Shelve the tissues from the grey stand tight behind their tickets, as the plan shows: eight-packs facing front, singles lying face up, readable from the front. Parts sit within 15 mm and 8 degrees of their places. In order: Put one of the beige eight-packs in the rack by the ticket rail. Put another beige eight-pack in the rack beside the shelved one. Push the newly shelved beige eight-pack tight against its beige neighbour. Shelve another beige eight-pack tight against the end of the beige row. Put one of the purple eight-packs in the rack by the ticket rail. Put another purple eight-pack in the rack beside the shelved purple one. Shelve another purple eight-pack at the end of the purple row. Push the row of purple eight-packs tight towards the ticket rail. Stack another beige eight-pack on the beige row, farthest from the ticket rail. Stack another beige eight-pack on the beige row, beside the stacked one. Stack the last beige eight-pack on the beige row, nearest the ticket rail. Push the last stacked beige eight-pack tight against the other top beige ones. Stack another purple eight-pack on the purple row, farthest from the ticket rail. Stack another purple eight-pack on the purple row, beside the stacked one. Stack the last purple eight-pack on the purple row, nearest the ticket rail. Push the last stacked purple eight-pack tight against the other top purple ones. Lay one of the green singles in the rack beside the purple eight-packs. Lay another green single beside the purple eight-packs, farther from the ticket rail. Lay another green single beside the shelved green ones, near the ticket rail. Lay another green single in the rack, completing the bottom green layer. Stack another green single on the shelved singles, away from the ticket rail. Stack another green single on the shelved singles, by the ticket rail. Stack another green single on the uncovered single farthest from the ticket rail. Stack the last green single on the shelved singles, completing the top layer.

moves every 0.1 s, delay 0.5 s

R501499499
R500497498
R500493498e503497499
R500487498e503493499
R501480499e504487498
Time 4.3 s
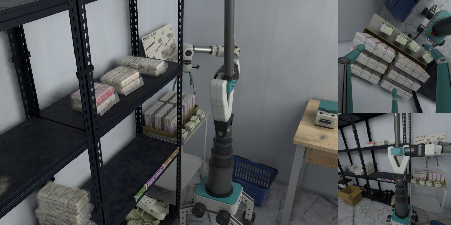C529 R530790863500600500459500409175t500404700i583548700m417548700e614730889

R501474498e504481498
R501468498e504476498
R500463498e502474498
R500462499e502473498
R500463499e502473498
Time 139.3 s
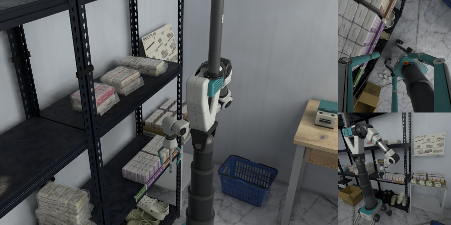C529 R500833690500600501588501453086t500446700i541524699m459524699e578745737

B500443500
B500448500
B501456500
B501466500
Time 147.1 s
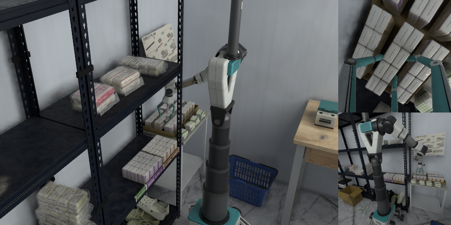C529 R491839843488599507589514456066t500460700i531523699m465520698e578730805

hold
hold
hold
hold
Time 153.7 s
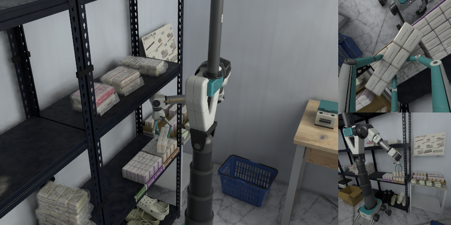C529 R483824754512599495402512514066t500460700i531523699m465520698e567740740

R499506504
hold
hold
hold
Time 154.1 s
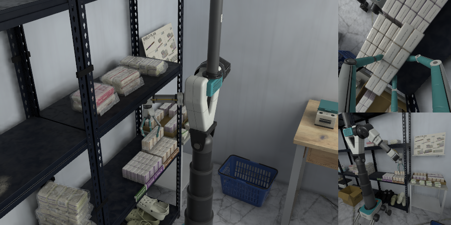C529 R469825762510599492409512540066t500460700i531523699m465520698e548743737

hold
hold
Rt500488500i509505500m487507500
Rt500482499i515508500m481511499
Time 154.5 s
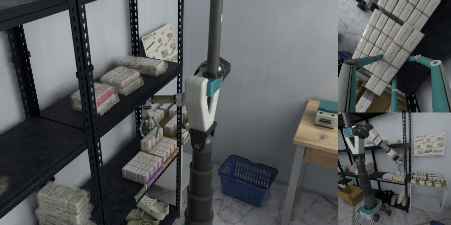C529 R467828764509599492410511542066t500460700i531523699m465520698e546743737

Rt500478499i519511499m479512499
Rt500495500i507503500m495504500
Rt500508500i497495500m507497501
Rt500512501i493493501m511495502
Rt500508500i495495500m508496501
Rm504498501
hold
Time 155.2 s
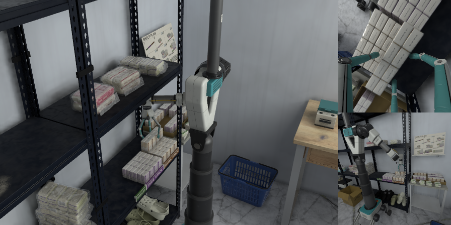C529 R467828764509599492410511542102t500442699i545530699m447529697e546743736

Ri500499500
hold
hold
hold
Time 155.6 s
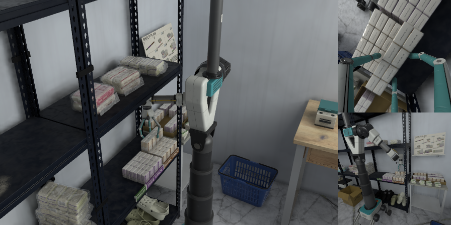C529 R467828764509599492410511542086t500452700i541525700m456526699e546743736

R500499498
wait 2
R500483498
R501468498
R505462496
R513467492
R529480484501500500500
R545492475501500501500
R562501467502500502500
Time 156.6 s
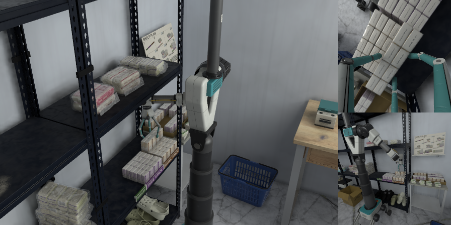C529 R467828764509599492410511542083t500453699i541524699m457525699e546743737

R573505461502500503500
R579506458503500504500
R581506457503500504500
R581506456503500504500
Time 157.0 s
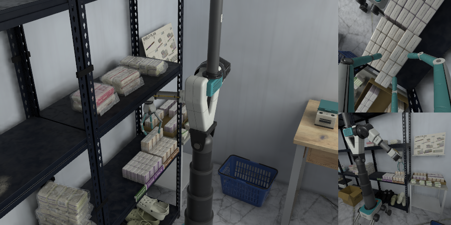C529 R472818761508599493410511542083t500453699i541524699m457525699e552742739

R579506457503500503500
R569505461502500503500
R556504468
R536502479
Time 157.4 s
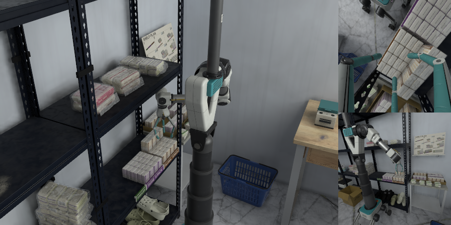C529 R494820750505600496410506543083t500453699i541524699m457525699e576741737

hold
hold
hold
hold
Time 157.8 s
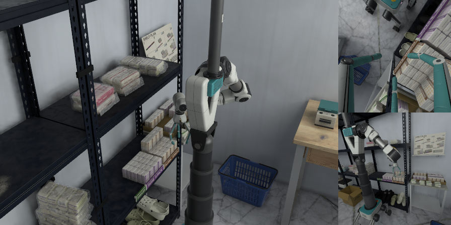C529 R517822738501600500410501543083t500453699i541524699m457525699e603733732

hold
hold
hold
R500500499
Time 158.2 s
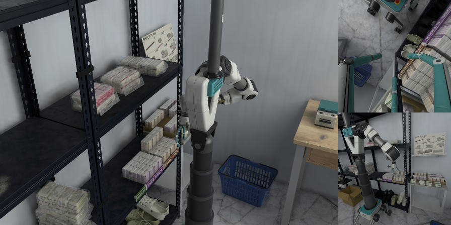C529 R524822734500600500410500543083t500453699i541524699m457525699e612728730

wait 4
B500495500
B500485500
B499473500
B499462500
B499453500
B498447500
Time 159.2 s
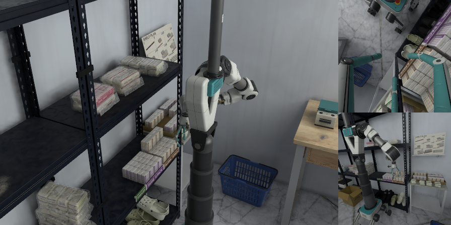C529 R524823734500600500410501543083t500453699i541524699m457525699e612728730

B498443500
B498441500
B498441500
B498443500
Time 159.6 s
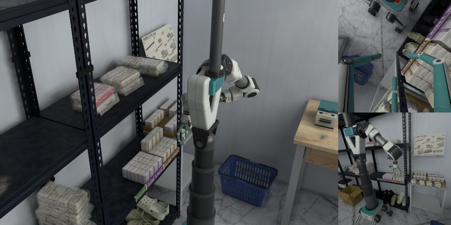C529 R527822740501600500410501543083t500453699i541524699m457525699e617728738

R499498497501500500500 B499448500
B499454500
B499462500
B499471500
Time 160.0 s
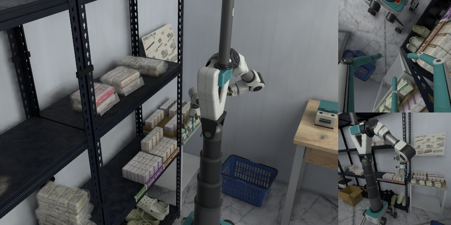C529 R541823764500600499410501543083t500453699i541524699m457525699e629728759

B500482500
hold
hold
hold
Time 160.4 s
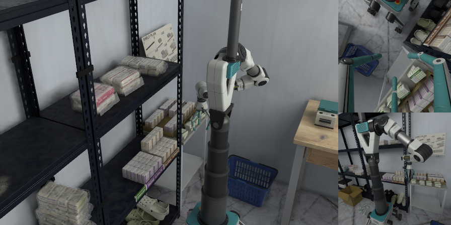C529 R552823784500600499410500543083t500453699i541524699m457525699e640728779

hold
hold
hold
hold
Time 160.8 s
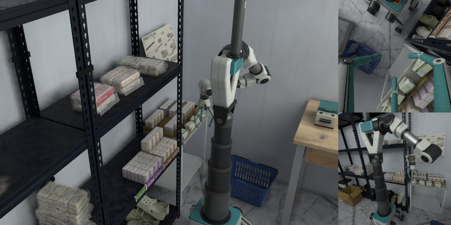C529 R556823791500600500410500543083t500453699i541524699m457525699e644729786

hold
hold
hold
R500499502t500499500i501501500m501499500
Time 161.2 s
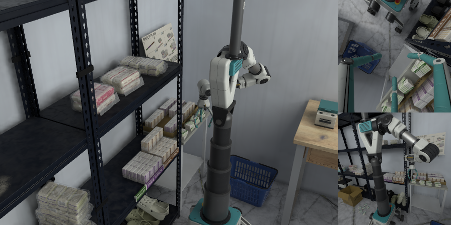C529 R555822790500600500410500543083t500453699i541524699m457525699e644728786

R503502516t500493500i506503500m496502500
R503506533t500490500i508505500m494504500
R495508547
R481509555m497502500
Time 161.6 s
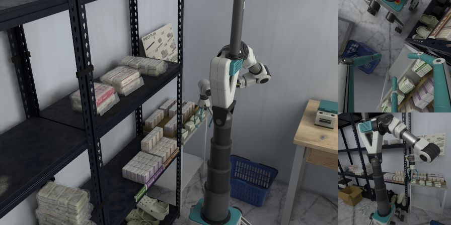C529 R556823791500600500410500543083t500453699i541524699m457525699e644728786

R461507553
R443505549
R430502545
R424501542
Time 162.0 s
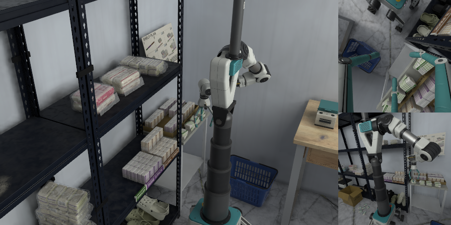C529 R557824796500600500410500543097t500444699i547527699m453528700e644727787

R421500540
R421500539501501501500
R421500539501501502500
R422500538503501505500
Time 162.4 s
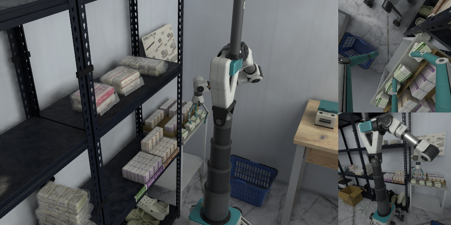C529 R545827813500600500410501543100t500443699i549528699m451529700e634730793

R426500536506500510500
R432500534509500516500
R439500531511500521500
R444501529512500524500
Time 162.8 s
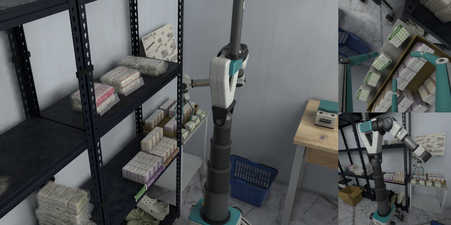C529 R521828827500600499410501544100t500443699i549528699m451529700e609739796

R445501528512500525500
R446502528512500524500
R449502526511500521500
R457502522509500517500
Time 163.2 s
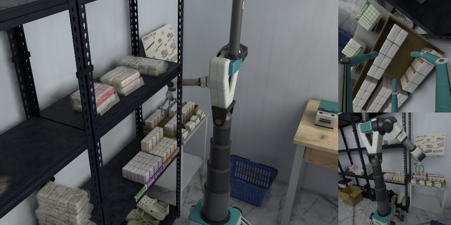C529 R497828839490599505411489544100t500443699i549529699m451529700e587741796

R470500514506500512500
hold
hold
R499498500
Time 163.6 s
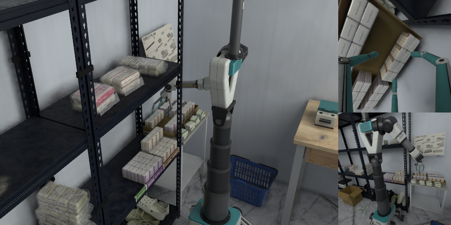C529 R478829849467593516417463541100t500443699i549529699m451529700e582743793

hold
hold
hold
hold
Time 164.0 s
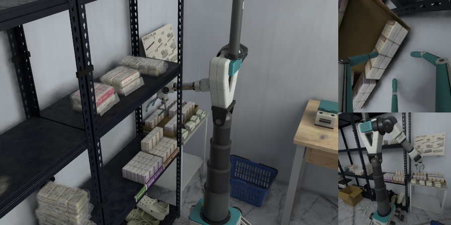C529 R468829854456587521422451538100t500443699i549529699m451529700e576744791

R501498499
R502497499
hold
hold
R501498499
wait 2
R502509499
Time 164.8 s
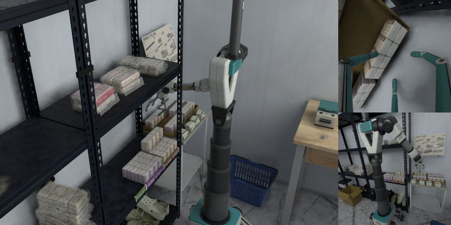C529 R468829855455587522422450538100t500443699i549529699m451529700e576745791

R503520498
R502530498
R501533498501501500500
R500533498
R501531498
R501522498
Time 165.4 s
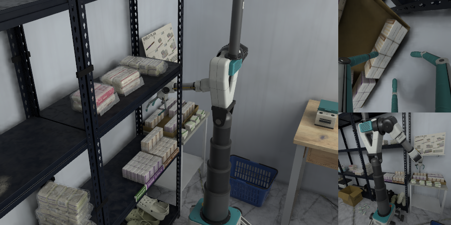C529 R468829855455587522422450538100t500443699i549529699m451529700e576745791

hold
R501504498500500500500
R501500498
hold
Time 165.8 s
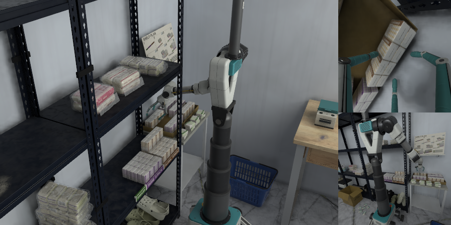C529 R469840855455587522422450538100t500443699i549529699m451529700e572746788

hold
Rt500515500i490493500m510493500
Rt500521500i484490500m516490500
Rt500517500i485491500m515491500
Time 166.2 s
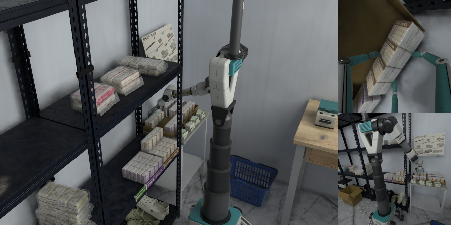C529 R469845855455587523422450538100t500443699i549529699m451529700e568746786

Rt500522499i482487499m519487499
Rt500523497i483486498m518485497
Rt500525496i484483497m518483496
Rt500526495i487481497m514481496
Ri490479496m512479495
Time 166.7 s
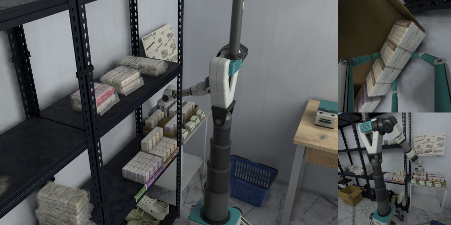C529 R469846855455587522422450538088t500450700i544526699m456526700e568746786

Ri492477496m509477495
hold
hold
hold
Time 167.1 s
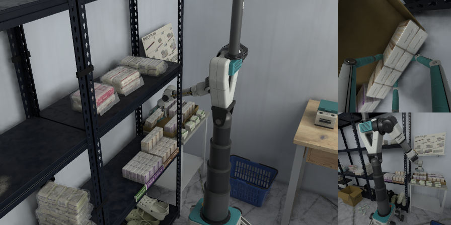C529 R469846855455587522422450539065t500459700i531522700m469522700e568746786

R501483498
R501467498
R500450499
R500442499
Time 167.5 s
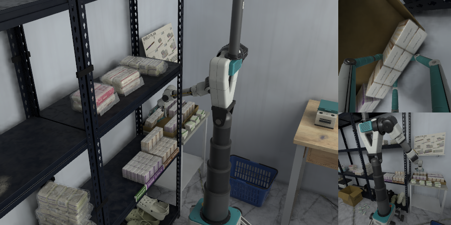C529 R469845855455587522422450539064t500457700i531519700m469519700e568746786

R500443499
R500449499
R500464498
hold
hold
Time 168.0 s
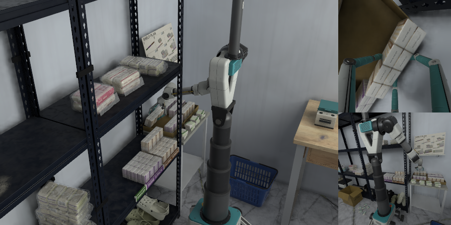C529 R469838855455587522422450538064t500456700i532518700m470519699e573746788

R500495499
hold
hold
R516498491499500498500
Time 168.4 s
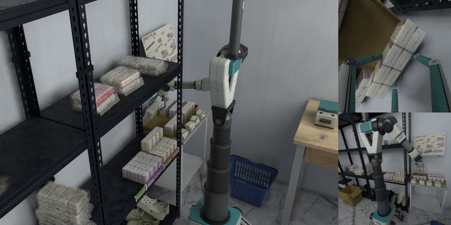C529 R469824855455587523422450538064t500456700i532518700m470519699e579744792

R532498482498500496500
R552498472497500494500e550499504
R564497466496500492500e560496505
R571497462495500490500
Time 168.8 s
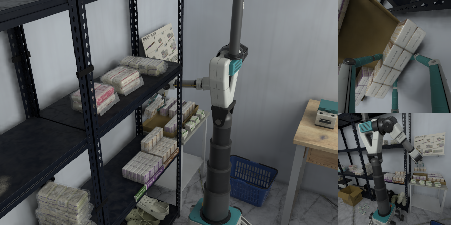C529 R469821855455587522422450539064t500456700i532518700m470519699e580744792

R574497460494500488500
R574497459494501488500
R575497459494501487500
R575497459494501488500
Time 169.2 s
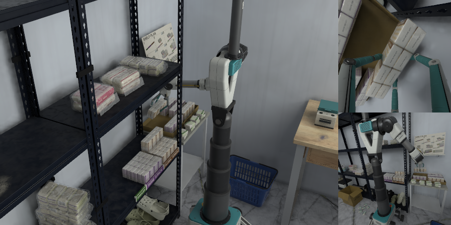C529 R476821851458588521421453539064t500456700i532518700m470519699e587744792

R575497459494500488500
R576498460495500490500
R575498458496500492500
R573498453
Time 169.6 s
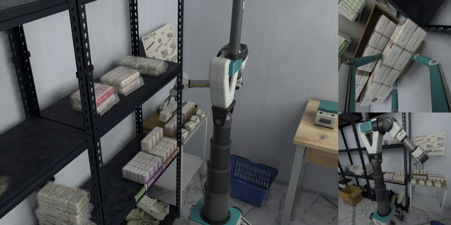C529 R499821839468593516417464542064t500456701i532518700m470519699e607742793

R568498447499501497500
R557498437499501498500
R543498429
R524498421
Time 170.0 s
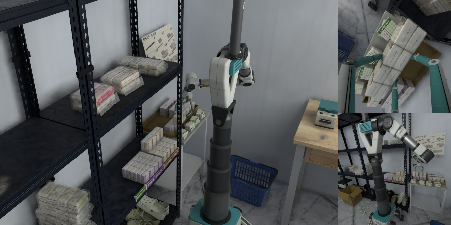C529 R523821826479597511414477544064t500456701i532518700m470519699e625735793

R506499417500501500500
R488499416500501500500
R475498418
R465498420500501500500
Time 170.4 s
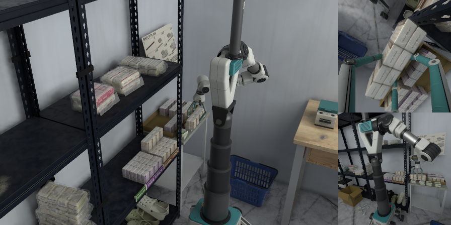C529 R545821810484598509413481545064t500456701i532518700m470519699e644727788

R460498421
R455499424499501500500
R450500428
R442502438
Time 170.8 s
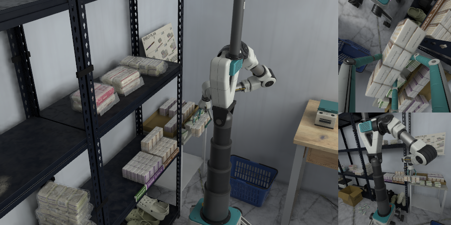C529 R549821786484598509413482546064t500456701i532518700m470519699e650732776

R433504449
R424506468
R419507486
R418509505
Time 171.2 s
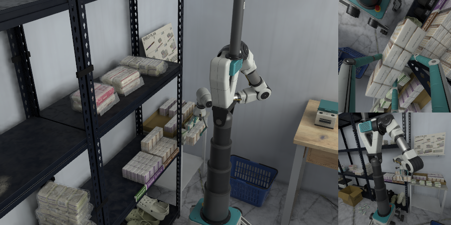C529 R538821761484598510414482547064t500456701i532518700m470519699e639748762

R421510519e426508506
R433510524e438502511
R447511525e452499512
R467514520e472498510
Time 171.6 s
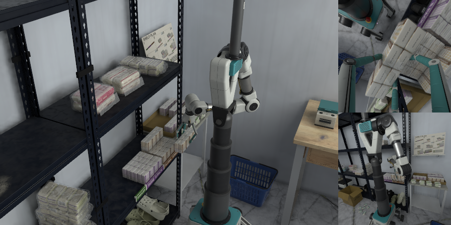C529 R519823745484598509414482548064t500456701i532518700m470519699e619761750

R484516514
R495512508
hold
hold
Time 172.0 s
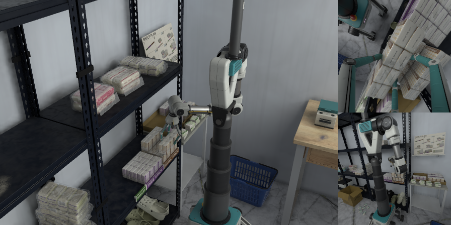C529 R494826748485598509414482547064t500456701i532518700m470519699e595765750

hold
hold
Rt500482499i510506500m490506500
Rt500475499i515509500m485509500
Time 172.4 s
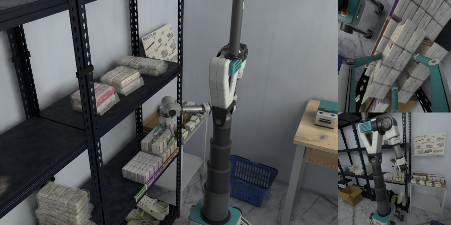C529 R486831754485598509414483547064t500456701i532518700m470519699e587765752

Rt500473498i519512499m482511499
Rt500495500i504503500m495503500
Rt500511500i494497500m506496500
R500499499t500515500i491495500m509494500
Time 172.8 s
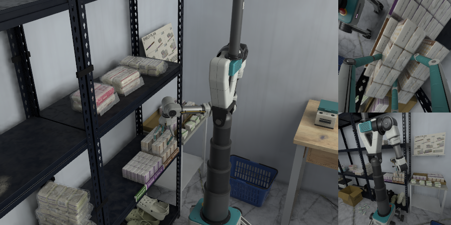C529 R486832754484598509414482547065t500456700i532518700m470519699e588765752

Rt500509500m506496500
Rt500504500
hold
hold
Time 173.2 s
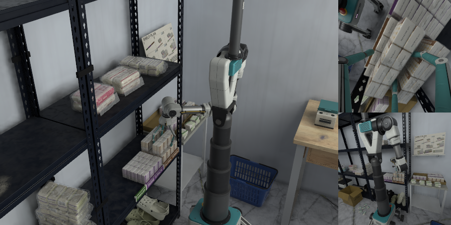C529 R486832755484598509414482547102t500433700i546526700m455527699e588765752

hold
hold
hold
R500500499
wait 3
R501492498502500503500
